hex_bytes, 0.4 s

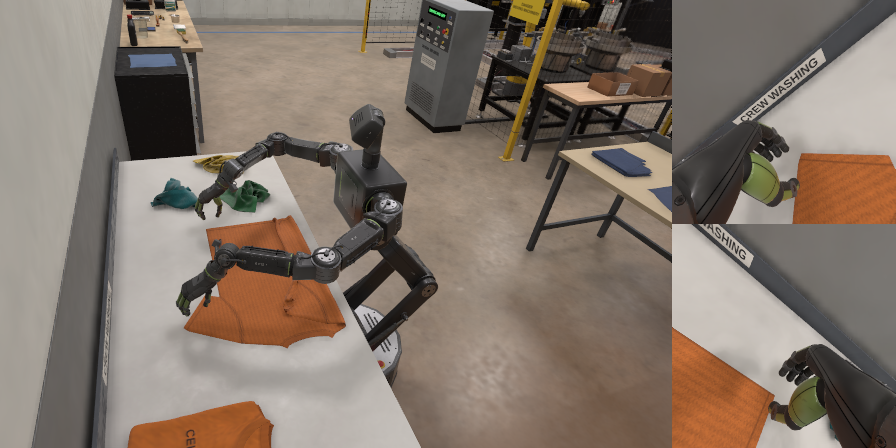R -428 1088 1536, 0 100 0, -94 0 -35, 39, tips 15 21 124, 21 75 125, 4 75 125, -12 75 121, -28 77 109. L -359 1083 1030, -1 100 0, 94 1 34, 41, tips 15 -20 124, 21 -75 125, 4 -76 125, -13 -76 122, -27 -77 109. Base. Camera 2001, 5 58 81, 100 -8 0

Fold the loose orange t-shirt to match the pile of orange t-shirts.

7D381D94F809802819A867F58237F77FF7D17FD8017DD7FD8007D880080C7EA80083378F96D7EF800803AB08067DB80E7FF8238008018298008008278007FF825800800800800
